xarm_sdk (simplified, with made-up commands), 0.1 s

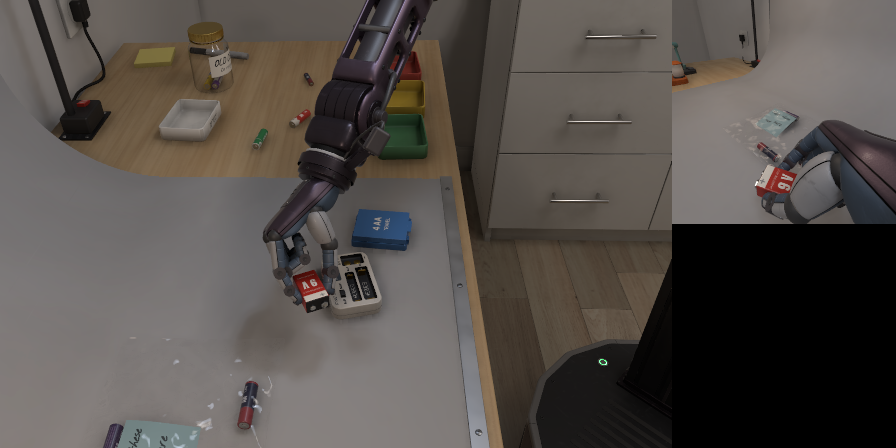R 608 -273 80, 21 59 -78, 94 -34 0, 12, tips 13 22 104, 12 56 105, 5 38 53, -8 35 48, -18 34 43. Camera 893 115 547, -50 -60 -62, -75 66 -4
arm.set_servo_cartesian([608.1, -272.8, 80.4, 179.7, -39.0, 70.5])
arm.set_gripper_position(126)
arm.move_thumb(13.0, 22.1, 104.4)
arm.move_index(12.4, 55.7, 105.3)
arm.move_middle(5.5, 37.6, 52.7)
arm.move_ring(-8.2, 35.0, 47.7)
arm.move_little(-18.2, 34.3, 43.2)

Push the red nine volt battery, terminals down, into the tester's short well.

arm.set_servo_cartesian([608.1, -272.6, 103.3, 179.7, -38.9, 70.5])
arm.set_gripper_position(0)
arm.move_thumb(14.6, 37.3, 100.3)
arm.move_index(14.7, 41.2, 101.1)
arm.move_ring(-9.0, 35.8, 46.9)
arm.move_little(-18.1, 35.1, 42.4)
